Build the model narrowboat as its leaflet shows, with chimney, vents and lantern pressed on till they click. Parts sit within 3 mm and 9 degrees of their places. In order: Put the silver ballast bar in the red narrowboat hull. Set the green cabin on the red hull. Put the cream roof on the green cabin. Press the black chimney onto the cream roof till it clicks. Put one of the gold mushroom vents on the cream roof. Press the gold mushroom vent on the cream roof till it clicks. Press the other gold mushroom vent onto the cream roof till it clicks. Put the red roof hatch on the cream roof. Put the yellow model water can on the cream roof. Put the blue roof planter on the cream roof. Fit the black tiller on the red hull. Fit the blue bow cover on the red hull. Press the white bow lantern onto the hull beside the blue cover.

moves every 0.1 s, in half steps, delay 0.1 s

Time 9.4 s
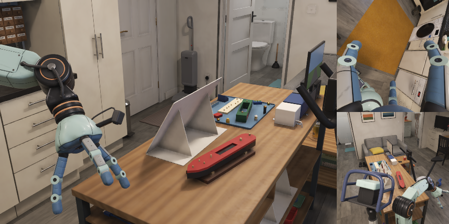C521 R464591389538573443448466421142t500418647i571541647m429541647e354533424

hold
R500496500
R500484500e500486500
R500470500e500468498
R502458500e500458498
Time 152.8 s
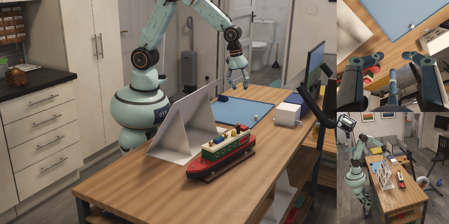C521 R584623652518598492597481489048t500469647i528516647m473516647e506512683

R421554581500474502500
R419562573500474502500
R425566569502476506500
R431572570501480512500
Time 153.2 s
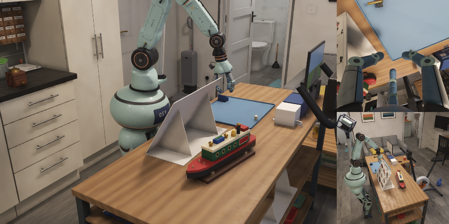C521 R568635671519598496598481509048t500469647i528516647m472516647e500508689

R437578568503484518500
R444580565505488522500
R454572553503492520500
R465564542501496516500
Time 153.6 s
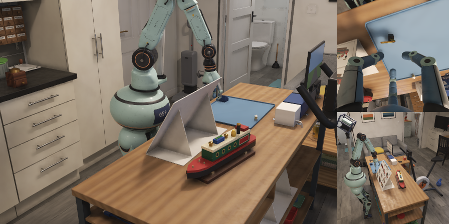C521 R554651686508600499597493521048t500469647i528516647m472516647e508512691

R478550527501498510500
R491532509
R498518502
hold
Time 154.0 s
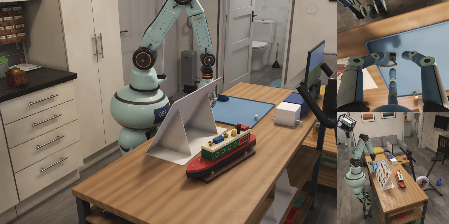C521 R549662692500600499597501523048t500469647i528516647m472516647e519517692

hold
hold
Rt500513501i492496502
hold
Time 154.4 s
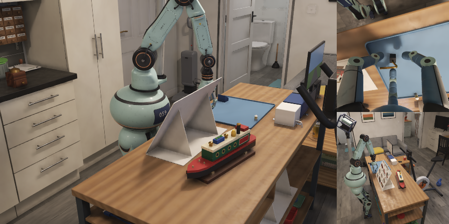C521 R548663692500600500597500523045t500471647i526515647m473516647e520518692

Rt500515500i491495501
Ri489493498
Rt500505499
hold
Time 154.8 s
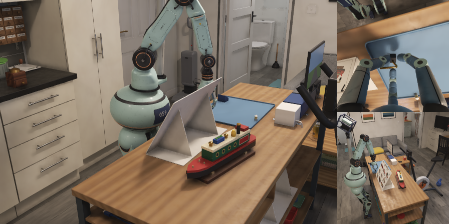C521 R548663692500600500597500523026t500486647i514508647m472516647e520518692

hold
hold
Ri499500500
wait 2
R500508500
R500516498500502500500
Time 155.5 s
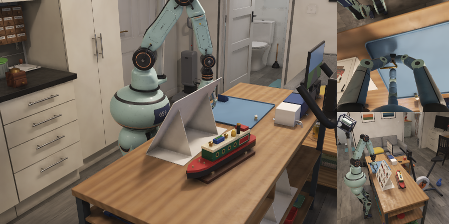C521 R548663692500600500597500523023t500487647i512507647m472516647e521518692

R500524498
R500526500
R500520500
R500512500
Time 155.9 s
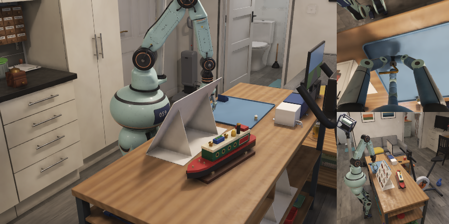C521 R548668692500600500598500522023t500487647i512507647m472516647e524521692

R500506500
hold
hold
Rt500503500i497498500m502498501
hold
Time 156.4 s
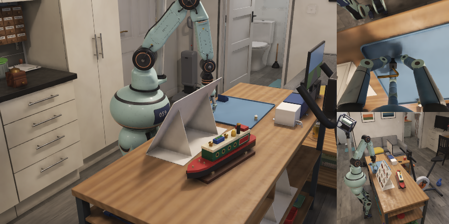C521 R548669692500600500598500522023t500487647i512507647m473516647e526522691

Rt500503500m502499501
Rt500503500i497498500m503498500
Rm504498500
Rm504498500
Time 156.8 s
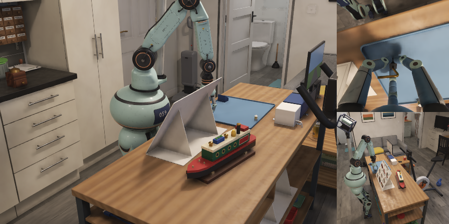C521 R548669692500600500598500522017t500490647i509505647m475514648e526522691

Rm504498500
Rt500502499i498500499m505498499
Rt500503499i497500498
Rt500504499
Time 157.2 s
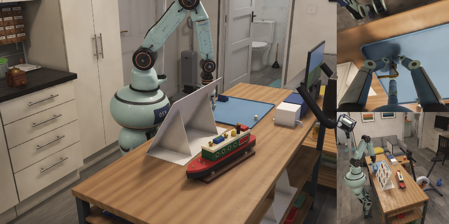C521 R548669692500600500598500522014t500491647i508504647m477513648e526522691

Rt500504499i497500498
Ri496500499
hold
R500494500
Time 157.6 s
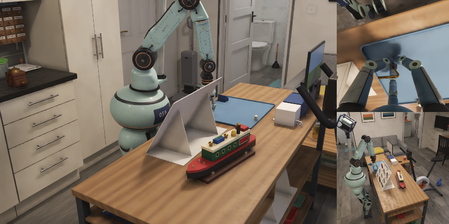C521 R548669692500600500598500522013t500493647i507505647m477514648e526522691

R500486500
R500476500
R498472500
R500480500
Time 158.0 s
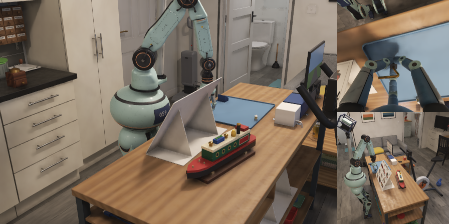C521 R548666692500600500598500522013t500493647i507505647m477514649e523520692

R500494500
hold
hold
R508488497
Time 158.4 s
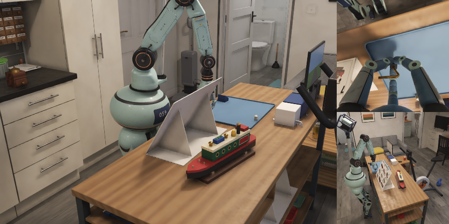C521 R548664692500600500598500522013t500493647i507505647m477514649e521518692

R519474489
R531462478501500492500
R548452465499500482500
R561448450498500476500
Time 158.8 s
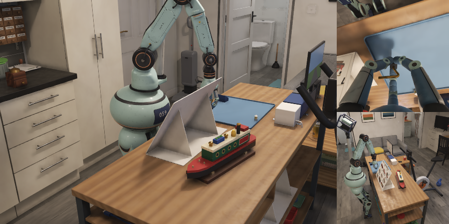C521 R554657688504600500597496522013t500493647i507505647m477514649e514515691

R574446439496498472500
R579452427492498471500
R579460421490498475500
R578468417491498485500
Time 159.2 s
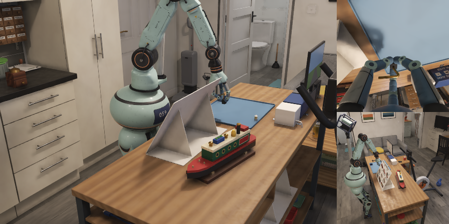C521 R571647674524597496595478524013t500493647i507505647m477514649e510513687

R576474411490500493500
R566480404494500502500
R553484399497500512500
R537490392501500520500
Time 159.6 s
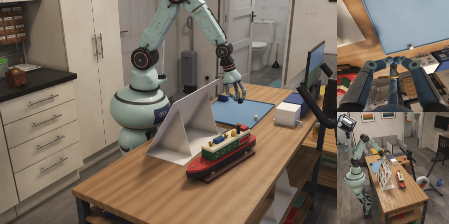C521 R585642657527596492594476526013t500493647i507505647m477514649e514516682

R523498389502498526500
R509504392504498526500
R499506396505500522500
R491510389503500512500
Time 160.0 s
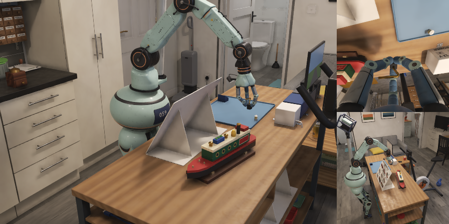C521 R590641631507600495596494526013t500493647i507505647m477514649e525529667

R485514385500498504500
R479518390
R476522400496498498500
R477526418
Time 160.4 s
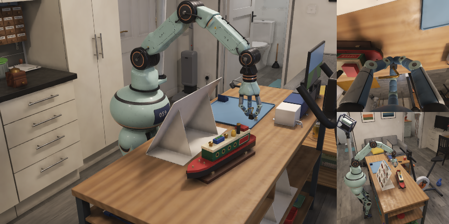C521 R587644609503600497596498527013t500493647i507505647m477514649e526536657

R482526439
R490524465
R497518488
R500508498
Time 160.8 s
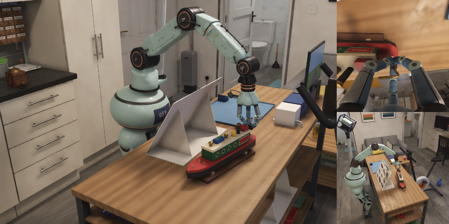C521 R583650595504600496596497528013t500493647i507505647m477514649e526543649

hold
hold
R500508502500502500500
R498514502
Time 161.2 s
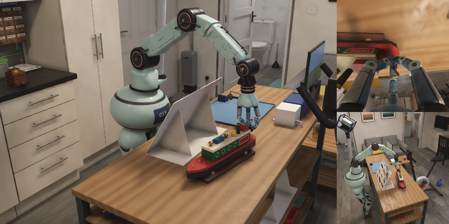C521 R583651595504600495596497527013t500493647i507505647m477514649e526543649

R498514500
R500512500
R500512500
R500512500
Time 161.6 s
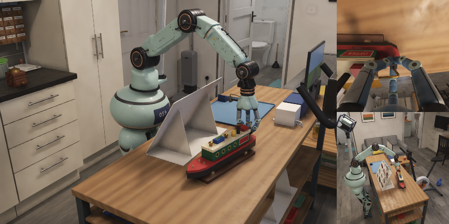C521 R583654595504600495596497527013t500493647i507505647m477514649e526544648

R500510500
R500508500
R500506500
R500506500
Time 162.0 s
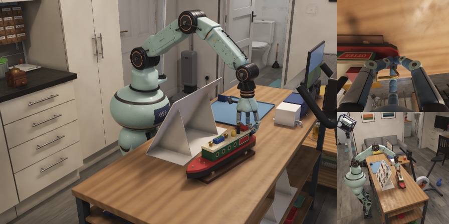C521 R583656595504600495596497527013t500493647i507505647m477514649e527545648

hold
hold
Rt500497499i503500500m496502500
Rt500498499i504499500m497502500
Rt500498499
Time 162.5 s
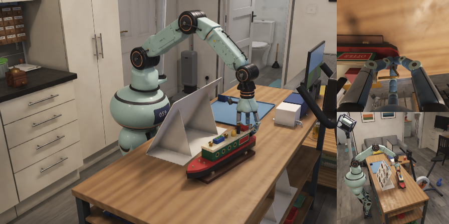C521 R583656595504600495596497527015t500492646i508505647m475515649e527546647

Rt500496500i501500500m496502500
Rt500495501i499501500m498501500
Rt500495502
Rt500500501
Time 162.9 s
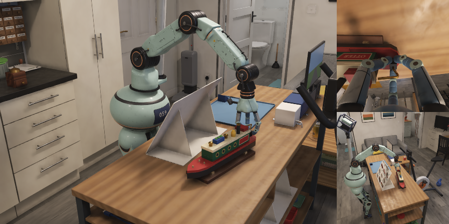C521 R583656595504600495596497527021t500487647i509505647m472517649e527546648

Rt500504500
hold
Rt500503500
Rt500500501m498501499
Rt500499500m497501499
R500498500
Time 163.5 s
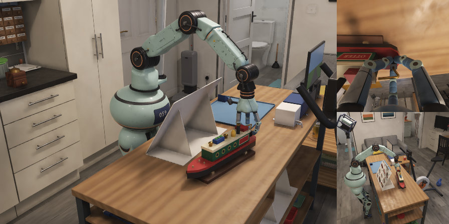C521 R583656595504600495596497527019t500491647i509505647m471517648e527546647

R500488500m498500499
R500478500
R500470500m500500499
R500470500
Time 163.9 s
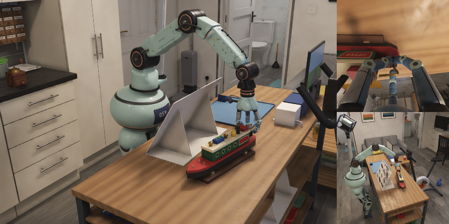C521 R583654595504600495596497527021t500491646i509505647m469518647e526544648

R500482500
R500494500
hold
hold
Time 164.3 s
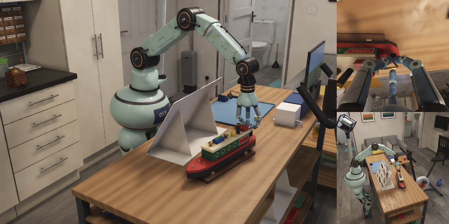C521 R583650595504600495596497527021t500491646i509505647m469518647e525542649

R503492508496500496500t500481500i515509500m506497500
R507482518493500492500t500474500i526515500m496502500
R515474541491498489500t500475500m495503500
R526470562491492489500t500485500
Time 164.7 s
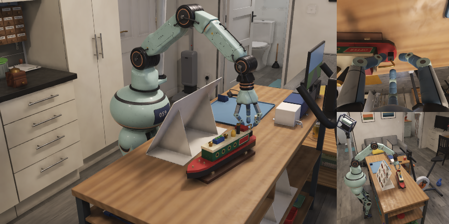C521 R585646600510599491596493528053t500467647i529517647m468518647e524537653

R534466586494482494500
R539464605498472500500
R539470615498460502500
R536476619498450504500
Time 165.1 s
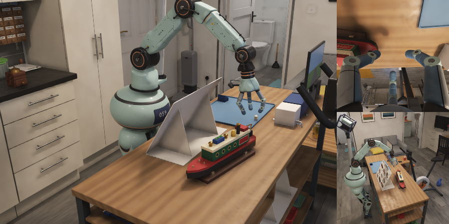C521 R593639622514598490588493547064t500460647i535520647m465520647e523528666

R534482620498446506500
R532486620498444502500
R525492614491446485500
R519494609486448469500
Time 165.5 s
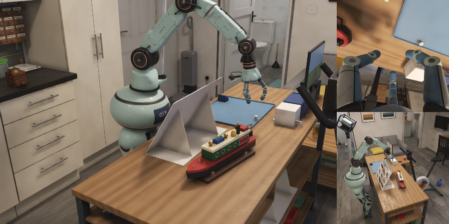C521 R599636645517598492565495576064t500460647i535520647m465520647e523525675

R511496613484446469500
R508500621484444475500
R502504626487444487500
R494508624490444499500
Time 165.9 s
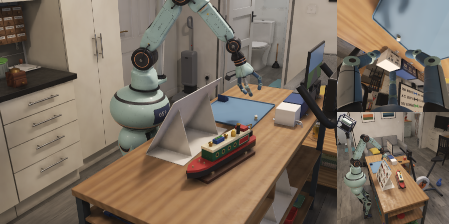C521 R602636674540591493522497597064t500460647i535520647m465520647e516516688

R486514621490444503500
R478520621490444503500
R470524620490444501500
R462526620492442503500
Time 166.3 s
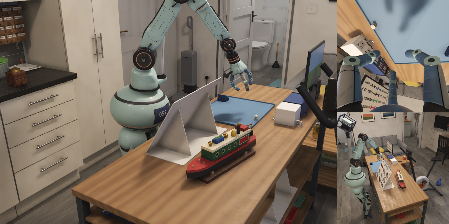C521 R598639697539592501485505599064t500460647i535520647m465520647e516515694

R460528616492444507500
R458530616491444511500
R456534617491446513500
R454538615493450516500
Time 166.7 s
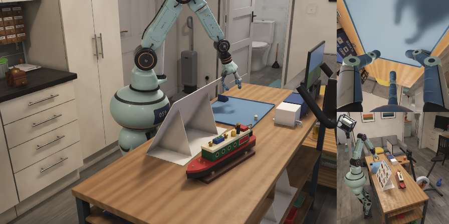C521 R589645723531594510445510583064t500460647i535520647m465520647e518516703

R455540607490462525500
R456542595486476533500
R461540582484486533500
R472534560484494527500
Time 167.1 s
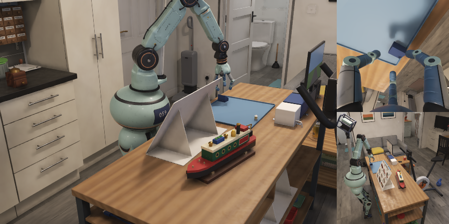C521 R578654745510599506424504565064t500460647i535520647m465520647e523521716

R484528535491498517500
R491522513
R498510502
R500504500500500500500
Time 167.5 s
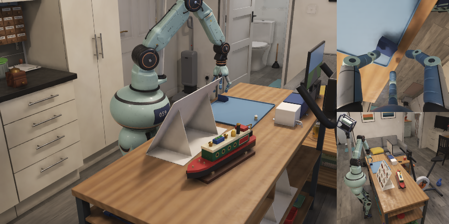C521 R575659751500600500423500564064t500460647i535520647m465520647e529528724

hold
R500500500
Rt500490500i491495500m508495500
Rt500477500i490494501m509495502
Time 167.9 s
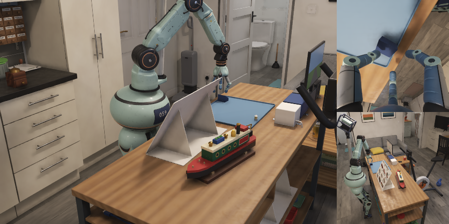C521 R575660751500600499423500564064t500458647i533519647m467519647e529528724

Ri490494501m509495501
Ri489494500m511494500
Ri490494499m510494499
hold
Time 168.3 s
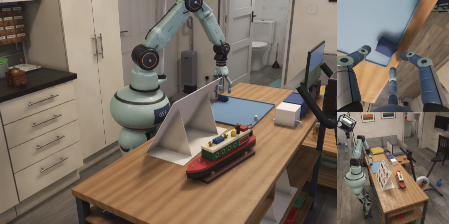C521 R575660751500600500423500564060t500438647i522513648m478513648e529528724

Rt500499500
hold
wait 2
R500506498t500498500
R500512498
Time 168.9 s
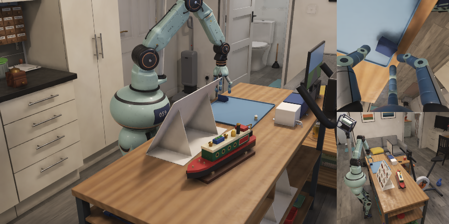C521 R575660751500600500423500564052t500437647i516509647m483510647e529528724

R500510498
R500506500
R500520500500498500500
R500534500
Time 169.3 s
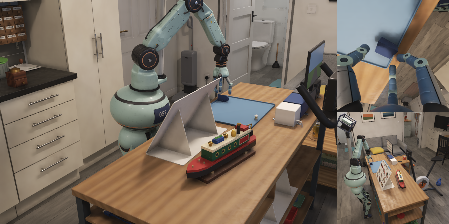C521 R575662751500600500423500564053t500435647i516509647m483510647e531530725

R500536500
R500530500
R500520500
R500512500
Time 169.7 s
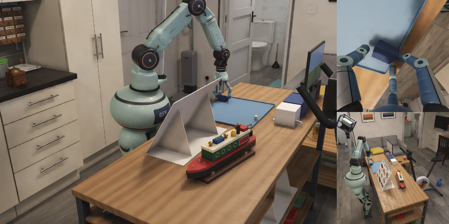C521 R575669751499600499422500563053t500435647i516509647m483510647e534534726

hold
R500502500
hold
hold
Rt500510501i497498501m503498501
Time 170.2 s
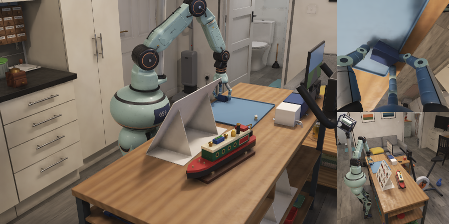C521 R575670751500600500422500563053t500435647i516509647m483510647e534534727

hold
Rt500509500
Rt500506499i497499500m503499500
Rt500506499i497498500m503499500
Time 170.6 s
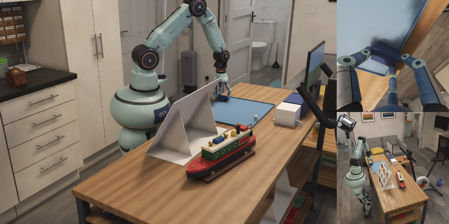C521 R575670751500600500422500563043t500444648i514508648m485508648e534534727

Rt500507499
Rt500509499i498497500m502498500
R500502500t500511499i498496500m502496500
Rt500512499m501495500
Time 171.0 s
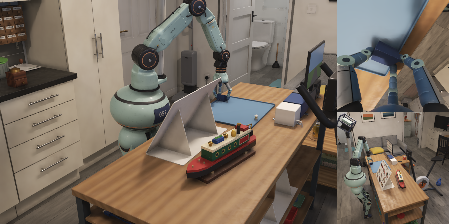C521 R575670751500600500422500563041t500447646i513509649m487509649e534534727

Rm502494499
hold
hold
R500498500
R500488500
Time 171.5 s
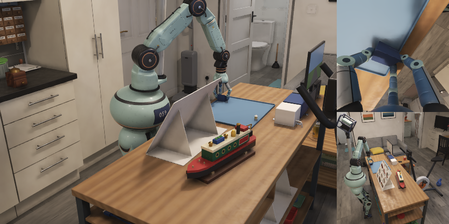C521 R575670751500600500422500563040t500447646i513509650m487509649e534534727

R498476500t500503500
R498472500t500504500
R500480500t500506500
Rt500509500
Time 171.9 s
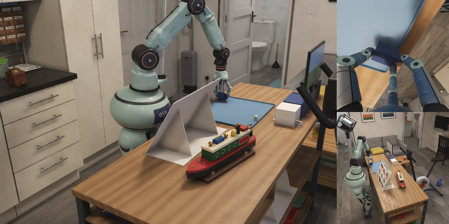C521 R575666751500600500422500563041t500446647i513508650m487508650e532531725

Rt500510500
Rt500511499
R500498498
R501488490502502496500
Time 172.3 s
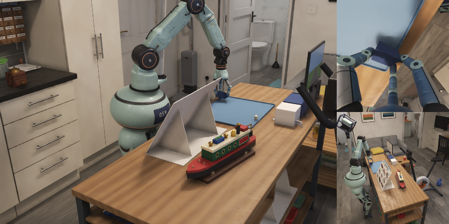C521 R575665751500600500422500563040t500447647i513509650m487509650e532531725

R501474478505502492500
R505460460507502488500
R506446440511506485500
R507434422511514485500
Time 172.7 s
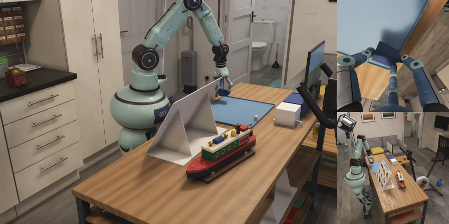C521 R576656743508600505425503566040t500448647i513509650m487509650e525523717

R510428410509520487500
R510432404505528490500
R509438398502536494500
R507446392504546496500
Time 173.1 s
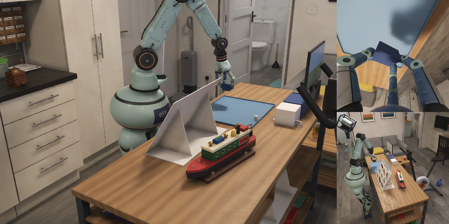C521 R578643725517598508437505578040t500448647i513509650m487509650e516515707

R505452388504552496500
R503460388504556496500
R503466386504558496500
R502470382502558496500
